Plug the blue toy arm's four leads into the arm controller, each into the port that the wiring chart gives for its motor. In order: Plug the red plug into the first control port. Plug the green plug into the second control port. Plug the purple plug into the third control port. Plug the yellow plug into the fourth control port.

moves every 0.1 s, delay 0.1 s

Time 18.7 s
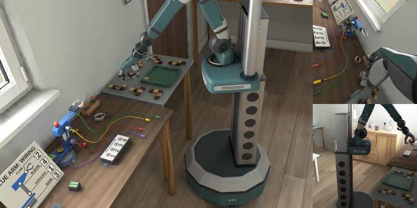C537 R438736619500600500401500483012t517528606i517566607m506544574e532626640

R500501500
hold
hold
hold
R500503498499503497500
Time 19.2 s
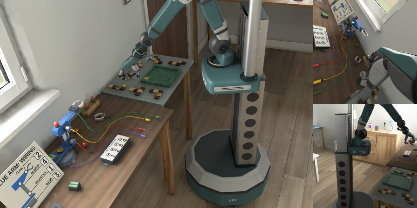C537 R438737619500600500401500483012t517528606i517566607m506544574e532627640

R500507496496506493500
R500510494495510490500
R500512493494512489500
R501513492494513488500
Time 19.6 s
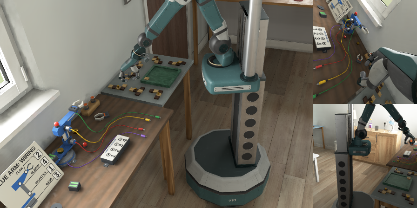C537 R439740617510599493401510493012t517528606i517566607m506544574e527628639

R501513492494514488500
R501512492495514488500
R501513492496514488500
R501513492496515488500
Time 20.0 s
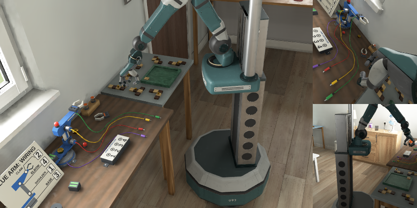C537 R440745613526595480405529514012t517528606i517566607m506544574e521632637

R501513491497515488500
R502513491498515489500
R502514492498515489500
R502514492499515489500
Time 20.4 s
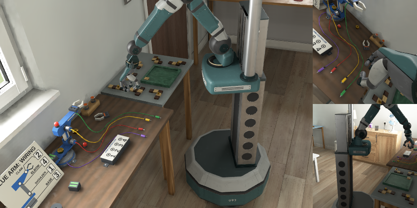C537 R441750609535589471415543530012t517528606i517566607m506544574e514636634

R501513491500515488500
R501513491501515488500
R502513491501516489500
R502514491502516490500
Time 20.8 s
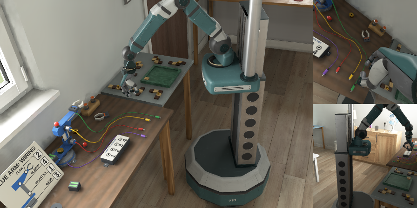C537 R441755605542582462432556547012t517528606i517566607m506544574e507641631

R503514491503515489500
R503514491504515489500
R502513491504515490500
R502513491505516490500
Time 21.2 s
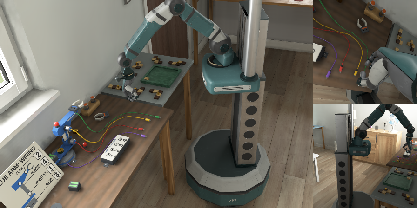C537 R443762601545577455457563565012t517528606i517566607m506544574e501647627

R503513491506515490500
R503514491507515490500
R503513490508515491500
R502513490508515491500
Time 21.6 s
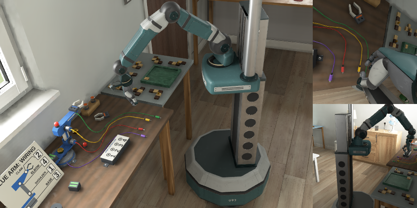C537 R444767597545575452482560578012t517528606i517566607m506544574e495655623

R502513490509514491500
R503514490510513491500
R503513491511513492500
R503513491511513493500
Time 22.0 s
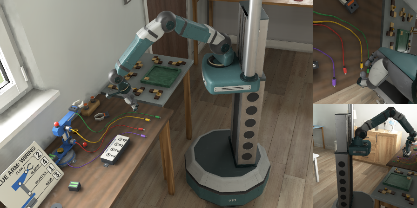C537 R445772593546576453503551586012t517528606i517566607m506544574e490664618

R502513490512513493500
R502513490513513493500
R502513490514512493500
R503513490514511494500
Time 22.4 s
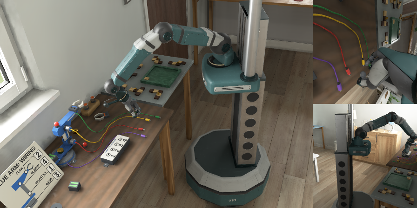C537 R446777589545579459524533591012t517528606i517566607m506544574e486676612

R503513490514510495500
R502513489515510495500
R502512490515509495500
R501510492512507496500
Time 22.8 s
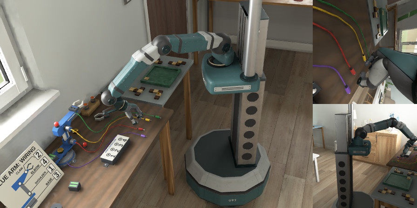C537 R447783584546583469540511591012t517528606i517566607m506544574e483692607

R501507495508505498500
hold
R500501501501501500500
hold
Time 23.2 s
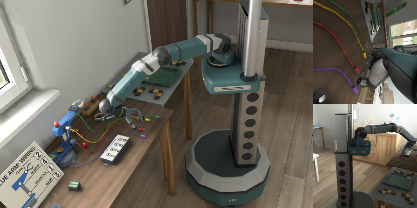C537 R447785583547585475546500589012t517528606i517566607m506544574e483698605

hold
R500500500
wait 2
R500506498
R500513496500499500500
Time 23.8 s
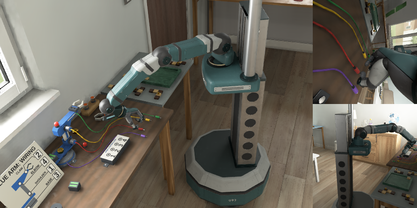C537 R447786583547585475546501589012t517528606i517566607m506544574e483699605

R500516497
R501514499
R501511500
R500508500
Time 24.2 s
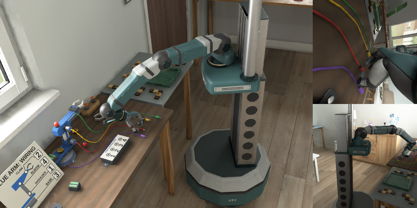C537 R448792582547585476545500589012t517528606i517566607m506544574e483705604

R499506500
hold
hold
Rt501505500i501496501
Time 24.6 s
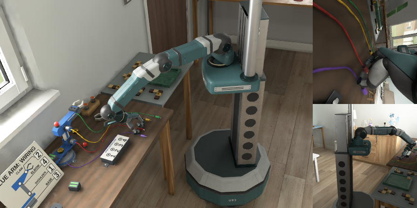C537 R447793582547585476545500589012t517528606i517566607m506544574e483706604

R500502501
hold
Ri500495500
hold
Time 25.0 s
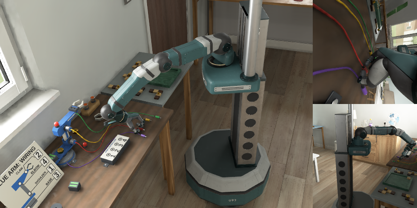C537 R447793582547585476545500589006t518532606i518563607m506544574e483706604

Rt500501500i500495500
Rt500497501i500496501
Rt500497500i500496501
Ri500496501
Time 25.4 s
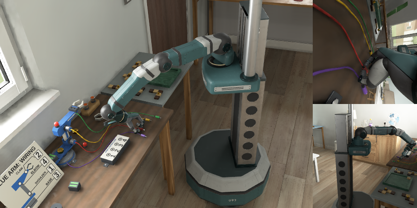C537 R447793582547585476545500589004t517532606i518559607m506544574e483706604

Rt500498500i500495500
hold
Ri500495500
Rt500502500i500499500
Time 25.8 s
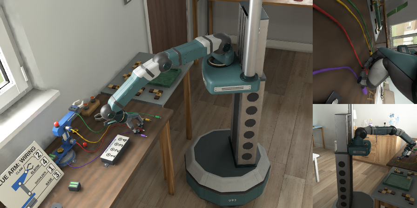C537 R447793582547585476545500589005t517529606i519555607m506544574e483706604

Rt501506498i501497498m500500497
Rt501509497i501495497
Ri501493497m500500497
R500502501m500500497
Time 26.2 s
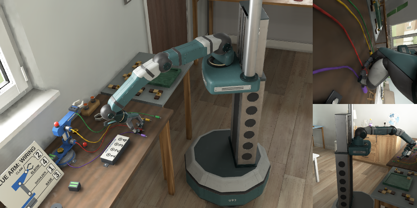C537 R447793581547585476545501589002t518533606i519556607m506544572e483706604

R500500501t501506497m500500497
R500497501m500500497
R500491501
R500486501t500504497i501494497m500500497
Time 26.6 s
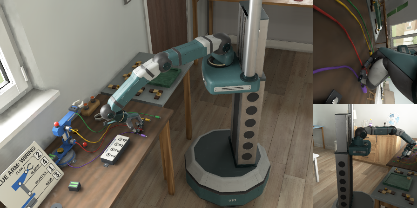C537 R447792582547585476545501589002t518533607i518556608m507544568e483704604

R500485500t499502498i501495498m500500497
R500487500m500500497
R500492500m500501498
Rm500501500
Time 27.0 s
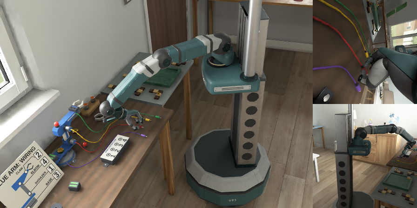C537 R447786582547585476545501589002t518533607i519556609m507544565e483700605

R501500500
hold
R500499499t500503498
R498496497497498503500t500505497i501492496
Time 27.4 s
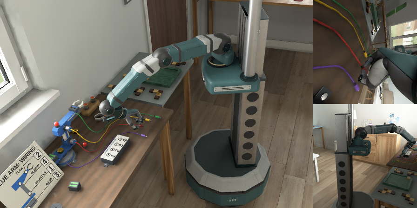C537 R447786581547585476545501589002t518533606i519556609m507545565e483700604

R497494493493496506500t501507496i502491494m500500499
R495490489490495509500t501508496i502490494
R494488487489494511500t501507496m500500498
R493487486488493513500t500508495
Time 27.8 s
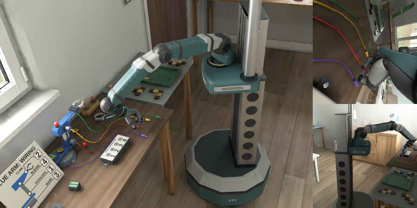C537 R445783578541586470539514591002t518533607i518556608m507545564e485688604

R494487486488492513500t500510494i502489493
R494487485488492513500t501512493i503487492
R494487485488492513500t501513492i503485490
R493487485489491513500t501515491i504484489
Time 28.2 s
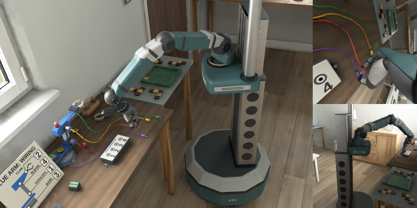C537 R442778571527586457522538590002t519533607i519556608m507545563e491674605

R493488486489491513500t501517490i504483488
R493490486489492514500
R494492487489492514500
R494493487490491514500
